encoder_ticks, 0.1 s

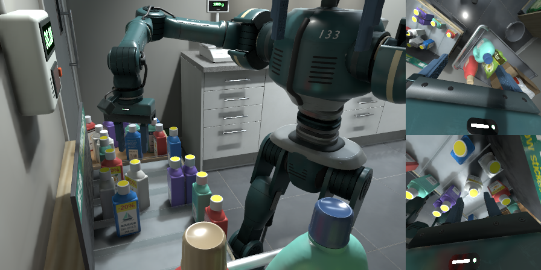R joints 101 39 -108 91 -81 80 9, 505 -199 182, 0 0 -100, 65 -76 0, 47. L joints 149 31 -125 82 -43 99 -141, 438 199 479, 0 0 -100, 0 100 0, 110. Torso joints 467. Base. Camera 834 409 529, -61 -67 -42, -74 67 1
3202,2496,825,3084,1123,2956,2148,47,3742,2401,624,2985,1556,3176,448,110,467,0,0,2048

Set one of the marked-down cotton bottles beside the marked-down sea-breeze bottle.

3199,2493,812,3084,1121,2941,2147,47,3742,2399,624,2982,1556,3178,447,110,466,0,0,2048
